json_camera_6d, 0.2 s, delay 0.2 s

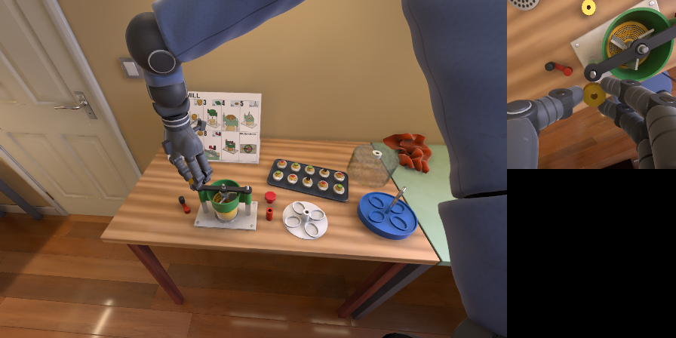R -179 28 610, 0 74 67, 81 39 -43, 18, tips 0 -20 176, 15 20 178, -15 19 178. Base. Camera 619, 0 -74 -67
{"arm": {"position": [-0.179, 0.028, 0.610], "rotation": [0.580, -0.545, 0.606, 0.815, 0.389, -0.430], "gripper": 0.018, "thumb": [0.000, -0.020, 0.176], "index": [0.015, 0.020, 0.178], "middle": [-0.015, 0.019, 0.178]}, "base": [0.000, 0.000, 0.000]}

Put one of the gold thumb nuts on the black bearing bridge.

{"arm": {"position": [-0.175, 0.024, 0.618], "rotation": [0.580, -0.545, 0.606, 0.815, 0.389, -0.430], "gripper": 0.003, "thumb": [0.000, -0.011, 0.173], "index": [0.015, 0.012, 0.175], "middle": [-0.015, 0.012, 0.175]}, "base": [0.000, 0.000, 0.000]}
